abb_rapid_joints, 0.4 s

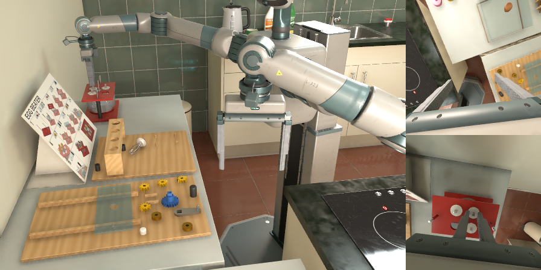R joints 107 59 -107 60 -81 92 12, 649 -626 144, 0 0 -100, -22 -97 0, 24. L joints 130 80 -101 118 110 -111 107, 414 473 264, 0 0 -100, 91 -42 0, 128. Torso joints 663. Base. Camera 807 1164 743, -33 -83 -46, -93 37 -1
T_ROB_R: MoveAbsJ [106.7,59.1,-107.3,59.8,-81.3,91.7,12.5], vmax, fine, tool0;
T_ROB_R: g_MoveTo 23.9;
T_ROB_L: MoveAbsJ [129.9,79.9,-101.4,118.2,109.9,-111.0,106.5], vmax, fine, tool0;
T_ROB_L: g_MoveTo 128.0;
Set_torso [663.4];
Set_base [0.0,0.0,0.0];

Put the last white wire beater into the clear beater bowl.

T_ROB_R: MoveAbsJ [113.3,63.1,-105.9,73.0,-78.5,93.6,13.7], vmax, fine, tool0;
